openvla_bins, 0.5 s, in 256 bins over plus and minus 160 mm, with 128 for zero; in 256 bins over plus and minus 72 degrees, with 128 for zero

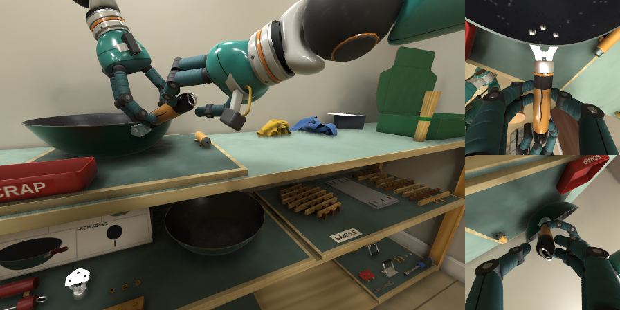R -73 -88 316, -73 14 67, -67 -34 -66, 36, tips 0 -27 145, 12 26 146, -12 27 147. L -153 -83 374, 39 87 29, 54 -47 70, 21, tips 0 19 145, 12 -19 146, -12 -19 146. Base. Camera 942, 0 -95 -30

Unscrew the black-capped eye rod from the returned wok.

127 128 128 50 142 198 74 128 128 128 128 128 128 128 128 128 128 128 128 128 128 128 12 128 128 128 128 128 128 128 128 128 128 128 128
